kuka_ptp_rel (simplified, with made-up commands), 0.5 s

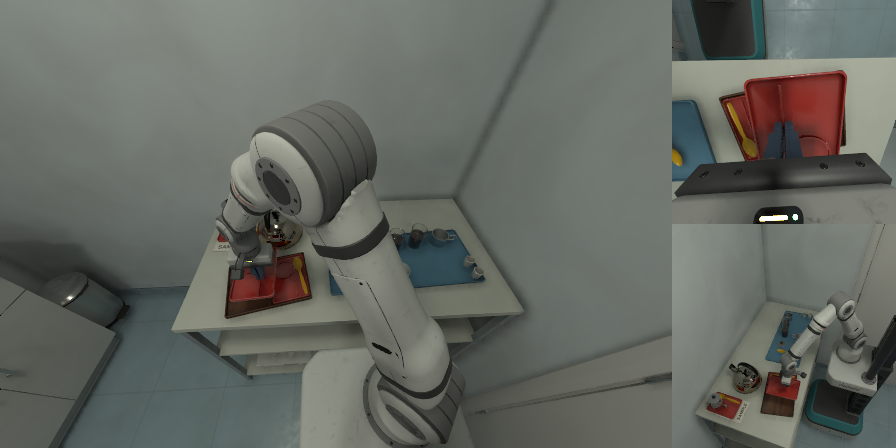R joints -48 26 114 0 41 -136, 377 355 972, 0 0 -100, -7 100 0, 3. Torso joints 539. Base. Camera 4 146 1571, 69 -4 -72, -6 -100 0

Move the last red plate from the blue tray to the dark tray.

PTP_REL {A1 -3.29, A2 9.23, A3 -4.27, A4 -0.55, A5 -4.81, A6 -2.30}
GRIP(0.4)
